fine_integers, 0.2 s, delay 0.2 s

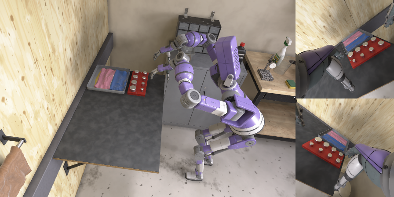R 566 -260 1088, 9 0 -100, 100 0 9, 96, tips 15 -12 123, 21 106 124, 4 106 125, -13 107 122. L 565 -41 1088, 9 0 -100, -100 0 -9, 96, tips 15 12 123, 21 -105 125, 4 -106 125, -13 -106 122. Base. Camera 603 1139 1980, 2 -73 -69, -99 -11 9
56590,-26042,108836,21681,21783,966,9600,1455,-1241,12287,2147,10570,12383,406,10630,12546,-1286,10670,12200,56487,-4079,108775,-21800,21695,-923,9600,1496,1221,12298,2132,-10453,12464,372,-10650,12523,-1292,-10631,12186,0,0,0

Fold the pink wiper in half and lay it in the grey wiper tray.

56797,-26058,108717,21693,21795,941,9600,1468,-1271,12363,2135,10533,12462,413,10649,12543,-1278,10597,12201,56699,-4081,108656,-21814,21705,-894,9594,1500,1256,12347,2131,-10569,12456,378,-10670,12521,-1285,-10573,12198,-5853,0,16
